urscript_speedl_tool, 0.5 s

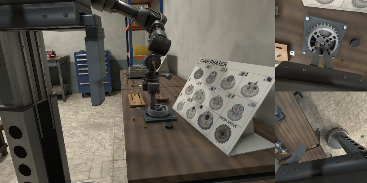R -108 56 200, 0 100 0, -99 0 10, 110. L 61 295 781, 0 100 0, 9 0 -100, 13. Base. Camera 352, -1 27 96, 100 3 0

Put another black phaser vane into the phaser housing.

speedl(in_tool([0.000, 0.000, 0.000, 0.00, 0.00, 0.00]), a=5) # right
rq_move(0) # right
speedl(in_tool([-0.002, -0.016, -0.056, 0.00, 0.00, -0.11]), a=5) # left
rq_move(212) # left
set_base([0.000, 0.000, 0.000])
